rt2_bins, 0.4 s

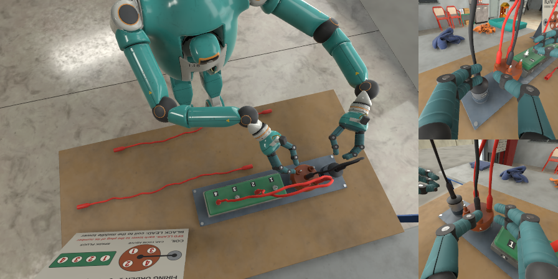R 655 147 166, 81 45 -37, 51 -86 7, 20, tips 0 -19 145, 12 18 147, -12 18 146. L 670 331 168, 70 -61 -36, -67 -74 -5, 18, tips 0 17 145, 12 -19 147, -12 -17 147. Base. Camera 738 -191 951, -32 12 -94, 33 94 1

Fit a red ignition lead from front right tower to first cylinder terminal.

0 101 58 137 98 155 144 205 128 126 128 128 129 127 128 130 128 105 104 136 163 148 112 206 128 130 127 128 127 127 128 127 128 128 128 128
